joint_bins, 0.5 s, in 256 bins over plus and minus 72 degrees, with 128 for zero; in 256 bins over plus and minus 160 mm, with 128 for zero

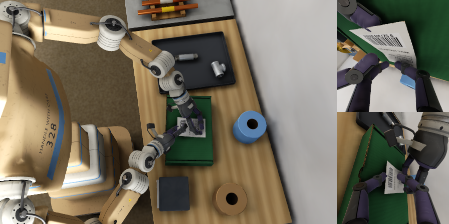R joints 30 21 -54 97 -13 -36 72, 500 -17 95, 67 56 -48, 63 -11 77, 21, tips 0 -21 146, 0 17 146. L joints 69 4 -84 48 -32 -1 12, 578 -35 85, 41 -62 -66, 46 77 -44, 11, tips 0 12 144, 0 -16 147. Torso joints 527. Base. Camera 393 -334 1181, 6 33 -94, 99 -15 1

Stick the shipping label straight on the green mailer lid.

125 129 127 134 131 124 126 41 128 129 128 128 128 128 128 129 128 129 128 127 128 82 128 130 128 128 128 128 128 128 128 128
